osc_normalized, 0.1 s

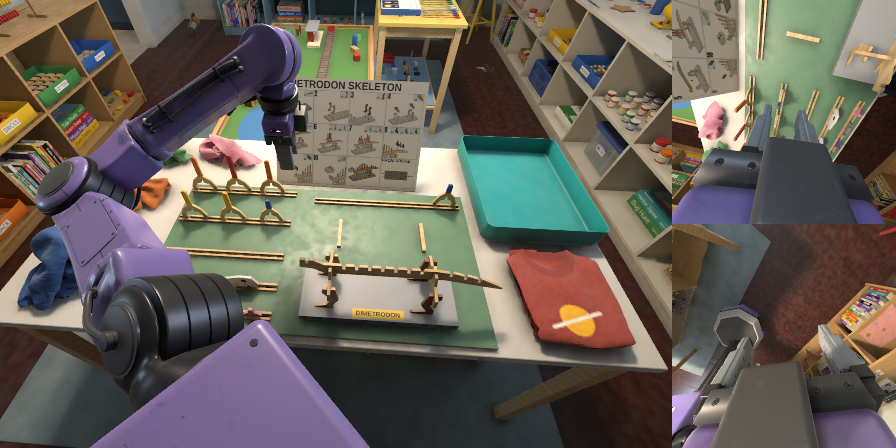R 416 -568 379, 0 0 -100, 0 -100 0, 94. L 385 508 262, 8 9 -99, -72 -68 -12, 35. Base. Head 47 50. Camera 102 57 675, 43 47 -77, 74 -68 0

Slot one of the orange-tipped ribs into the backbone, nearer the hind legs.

[0.000, 0.000, 0.000, 0.000, 0.000, 0.000, -1.00, 0.005, 0.132, -0.054, -0.031, 0.030, 0.007, 0.26, 0.000, 0.000, 0.000, 0.000, 0.000]
